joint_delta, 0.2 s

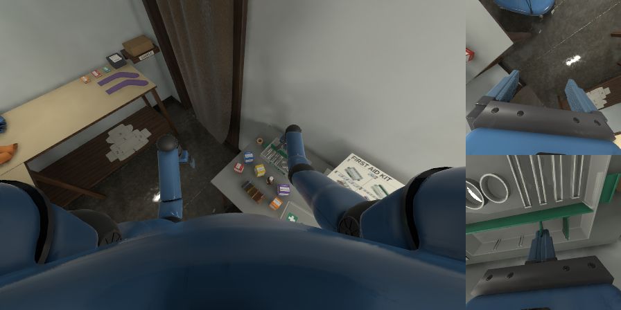R joints 13 29 45 -7 -65 35, 604 -367 59, 15 -15 -98, 71 70 0, 2. L joints 5 0 112 0 -110 -5, 435 247 196, 4 1 -100, 0 100 1, 94. Torso joints 831. Base. Camera 94 -2 938, 47 -1 -88, -3 -100 0

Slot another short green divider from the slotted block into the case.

R500510470500518502498 L500501500500500500500 B500500500
